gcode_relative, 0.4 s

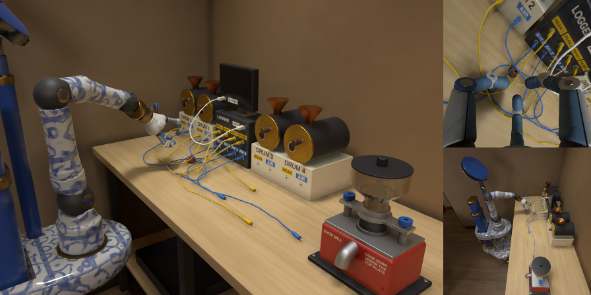R 488 143 110, 72 0 -69, 19 -96 19, 29, tips 0 -23 133, 20 11 132, -19 11 133. Base. Camera -171 -1165 599, 52 78 -34, 83 -56 -1

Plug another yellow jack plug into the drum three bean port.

G91 G1 X-23.7 Y-95.5 Z6.5 A0.2 B3.5 C-22.1 S29.2
